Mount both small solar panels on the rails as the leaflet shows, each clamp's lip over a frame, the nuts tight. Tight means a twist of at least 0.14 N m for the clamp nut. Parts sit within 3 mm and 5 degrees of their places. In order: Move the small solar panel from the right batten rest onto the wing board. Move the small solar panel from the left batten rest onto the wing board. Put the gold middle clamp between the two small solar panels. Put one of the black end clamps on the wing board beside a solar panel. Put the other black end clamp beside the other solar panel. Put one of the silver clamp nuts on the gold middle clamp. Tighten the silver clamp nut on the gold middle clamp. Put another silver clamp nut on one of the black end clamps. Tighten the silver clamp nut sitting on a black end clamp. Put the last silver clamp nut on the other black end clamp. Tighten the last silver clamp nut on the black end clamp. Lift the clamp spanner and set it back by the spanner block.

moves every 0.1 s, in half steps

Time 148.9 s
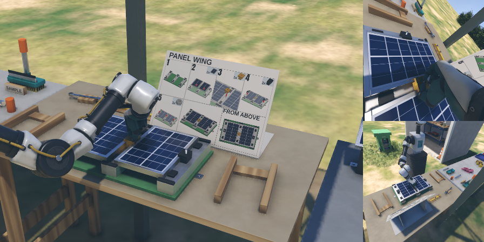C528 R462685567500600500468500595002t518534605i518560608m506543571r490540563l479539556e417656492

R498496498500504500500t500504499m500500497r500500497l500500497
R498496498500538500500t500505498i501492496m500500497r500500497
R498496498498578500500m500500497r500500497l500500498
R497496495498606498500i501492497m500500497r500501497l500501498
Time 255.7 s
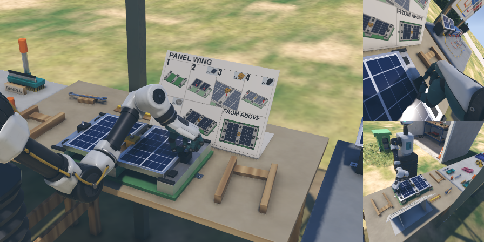C528 R505685545500600499599501517008t518531605i518564608m507543567r490540559l478540554e436671484

R500494498502378500500t500499501i500501500m499500506l500500503
R498494500502380500500m499500504
R498494500502382500500m500500503r500500502l500500502
R498494502502382500500
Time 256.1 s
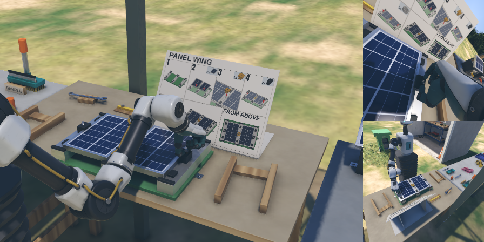C528 R505685545500600499564501577009t518530606i518565608m506543573r490540564l478540556e449669467

R498494502502382502500r500501502l501499503
R498494502504384503500
R498494502504392503500
R498494500504428503500
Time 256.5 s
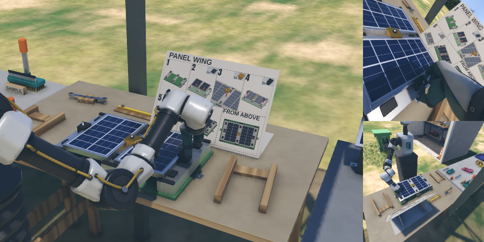C528 R505685545500600499491501600009t518530606i518565608m507543574r490540566l479539559e460659467

hold
hold
hold
hold
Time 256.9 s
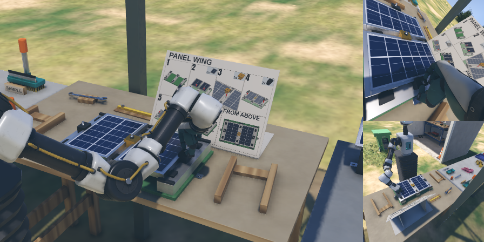C528 R505685545500600500469500595009t518530606i518565608m507543574r490541566l479539560e461657469

hold
hold
hold
R496498499
R496502499500496498500
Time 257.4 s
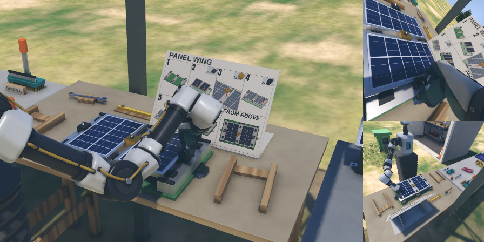C528 R505685545500600500469500595009t518530606i518565608m507543574r490541566l479539560e461657469

R496508501500494498500
R496510501
R496508499t500505500i500496501
Ri500496501
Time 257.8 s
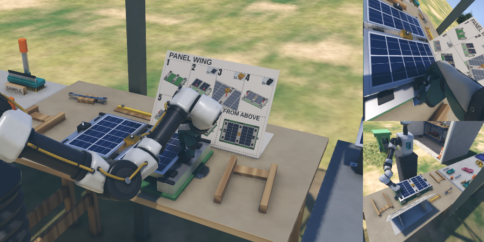C528 R505686546500600501467499594008t517531606i518564607m507543574r490541566l479539560e461657470

hold
Rt500497500i500496501
R496506497i500496501
Ri500496501
Ri500496501
Ri500496501
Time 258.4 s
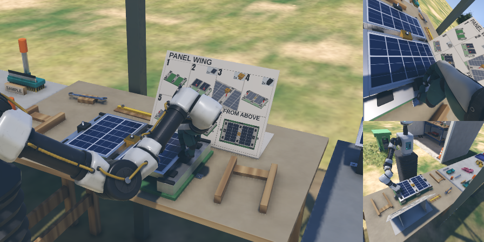C528 R505686546500600501467499594005t517530606i518558607m507543574r490541566l479539560e461657470

Ri500501501
R499504494t501507497i501495497m500501499r500500499l500500499
Rt501514494i502489493m500500497r500500497l500500497
R497504495t502518491i503484490
R497504495498506500500t502516492m500500497r500500497l501500497
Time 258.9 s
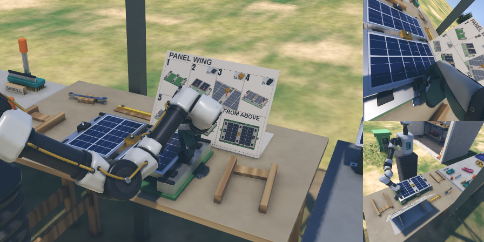C528 R505686546500600501466499594002t518533606i518558607m507543571r491541564l479539557e461657470

R497506495498534500500t502517491i504482489m500500497r499500497l501501498
R497506495498564500500i503483490m500500497l501501498
R497506495498584500500m500500497r500500497l500500498
R495506495498588500500
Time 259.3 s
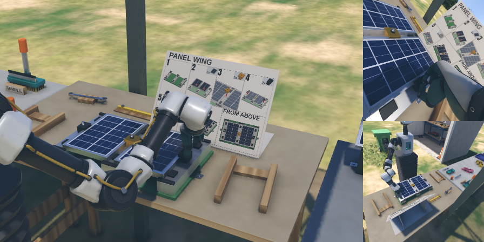C528 R505685546500600500501500600002t518534606i519558607m507543568r490540561l479540555e458662465

R495506495498588500500m500500497r500501497l500500498
R494506497498590500500
R494506497498590500500
R494506497498580500500i504482489m500501498r500501498l500501498
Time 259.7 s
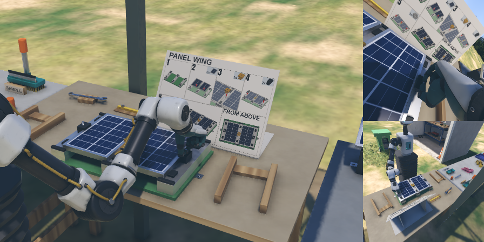C528 R505685546500600500557500582002t518534606i519558608m507543565r490541558l479540553e448670467

R494506497498550500500
hold
Rm500501499r499501499l500501499
hold
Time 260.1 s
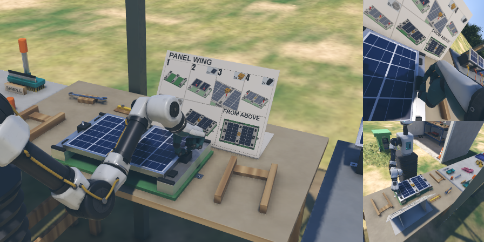C528 R505685546501600500573499568002t518534606i518558608m507545563r490543556l478542551e444672471

R498496500500500500500t502515492i504484490
Rt501507497i502492496
Rt500499500i500501500m500499500r501499500l500499500
Rt500497501i500503500
Rt500495501i499505500
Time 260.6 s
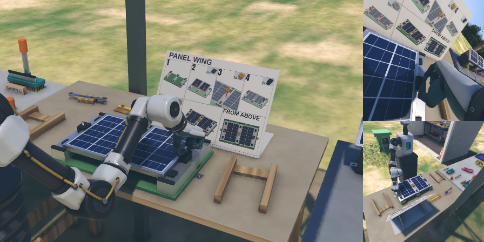C528 R505685546501600500573499568004t518532607i519559608m507544563r490542556l478541551e444672471

Rt500496500i499505500
Rt500497499
Rt500498499
Rt500500499
R496494497t500501500
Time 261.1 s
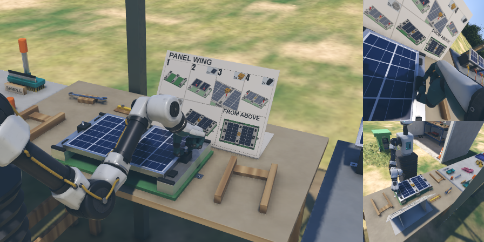C528 R505685546501600500573500568011t518528606i518563608m507544563r491542556l478541551e444672471

R494490497
R494490499500500502500i500501500m500500503r500499502l501500501
R494492499m500499506r500499506l501499505
Rm500499508r500499505l501499504
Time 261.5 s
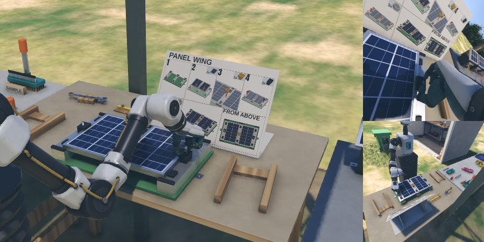C528 R505685546500600500573500568010t518529606i518564608m507544566r491541558l478541552e444671471

Rm500499507l501499506
Rm500500505r499500502l500499504
Rl500499504
Rr500500502l500500502
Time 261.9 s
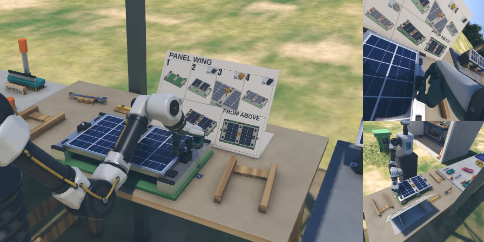C528 R505684546500600500573500568009t518529606i518564608m507543573r490540562l479539558e444671471

Rm500501501r500500502
Rr500500502
R498496500500490498500r500500502
R498496500500454500500r500500502
R500496498500420500500
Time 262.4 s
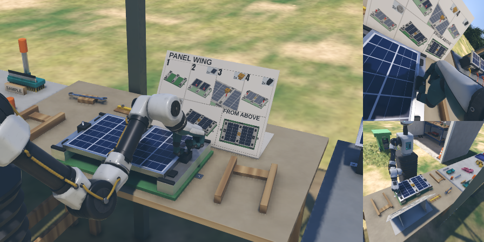C528 R505684546500600500565500576010t518529606i518564608m507544574r490540565l479539559e446671469

R500496498500402500500
R498496500502398500500
R498496502502396502500
R498494502502408502500
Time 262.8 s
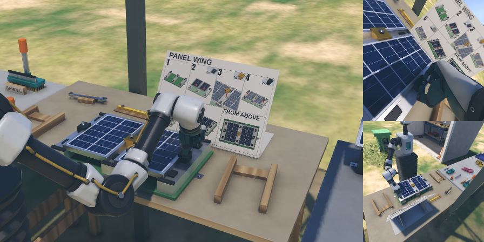C528 R505685546500600499503501600010t518529606i518564608m507544574r490540566l479539559e458662465

R496494501504442501500
hold
hold
hold
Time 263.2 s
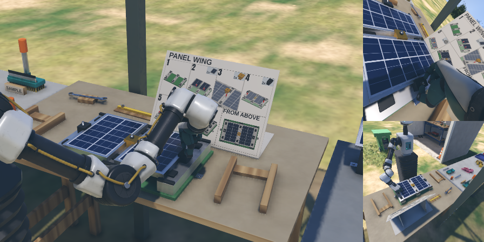C528 R505684546500600501478499597010t518529606i518564608m507544574r490540566l479539559e460658467

hold
R498496500
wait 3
R498500498498500500500
R498508498
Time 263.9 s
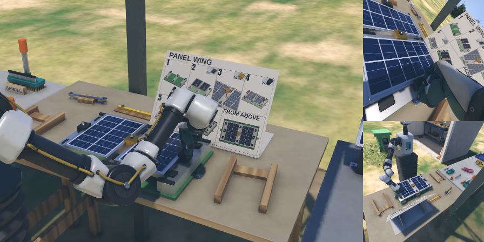C528 R505685546500600500478500598010t518529606i518564608m507544574r490540566l479539559e460658467

R498512498498500500500
R498510498t500502500i500498500
Rt500505500i500496501
hold
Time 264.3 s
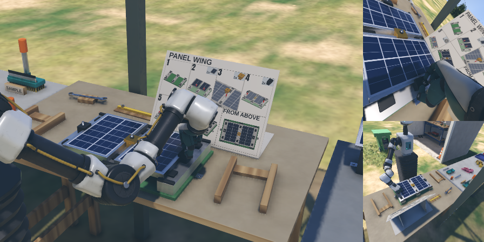C528 R505686546500600500478500598007t518531606i518563607m507544574r490540566l479539559e460658468

Ri500496501
R497506495t500497500i500496501
hold
R496504497i501496501
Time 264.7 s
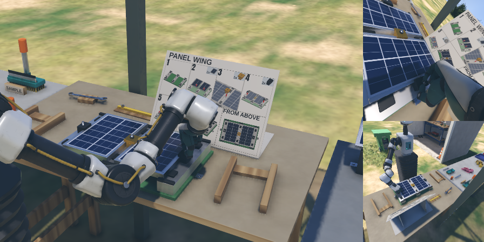C528 R505686546500600501478500598005t518531606i518559607m507544574r490540566l479539559e460658468

Rt500501500i500500501
R497506495t501508497i501494497m500500498r500500498l500500499
Rt501515493i502489493m500500497r500500497l501500497
Rt502517491i503485491m500500497
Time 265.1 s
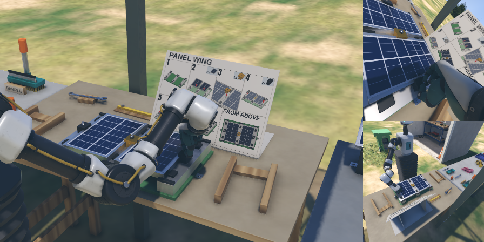C528 R505686546500600500478500598003t518533605i519558606m507544572r490540564l479539558e460658468

R497504493498522500500m500500497r500500497l501501497
R497504493498554500500t502517491i503484491m500500497r500500497
R497506495498578500500m500500497l500500498
R495506495498586502500m500500497r500500497l500500498
